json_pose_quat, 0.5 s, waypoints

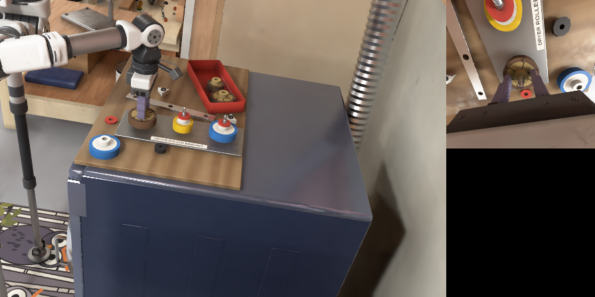R 597 -140 69, 1 0 -100, -2 -100 0, 40. Base. Camera 784 -1221 773, 3 81 -59, 99 7 15
{"arm": {"position": [0.597, -0.140, 0.069], "rotation": [0.000, 1.000, -0.008, 0.003], "gripper": 0.040}, "base": [0.000, 0.000, 0.000]}

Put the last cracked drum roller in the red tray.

{"arm": {"position": [0.597, -0.140, 0.086], "rotation": [0.000, 1.000, -0.008, 0.002], "gripper": 0.000}}
